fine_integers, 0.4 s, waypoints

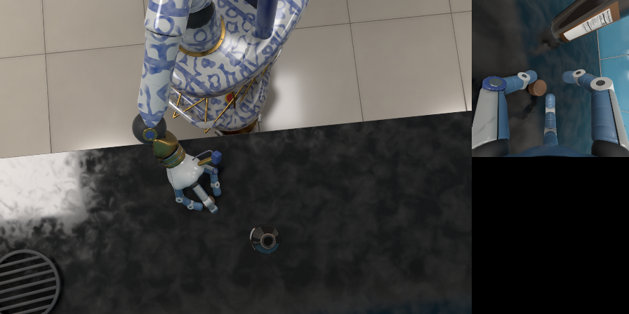R 423 358 42, 18 78 -61, 91 9 39, 46, tips 0 -33 145, 26 15 144, -25 15 144. Camera 406 438 1293, -9 -8 -99, -63 77 -1
42302,35756,4238,-15162,-20305,-11505,4563,0,-3283,14454,2614,1530,14408,-2549,1452,14402

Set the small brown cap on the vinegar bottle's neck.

42339,35711,3020,-15266,-20259,-11537,5657,0,-3683,14654,3114,1830,14708,-3149,1852,14702
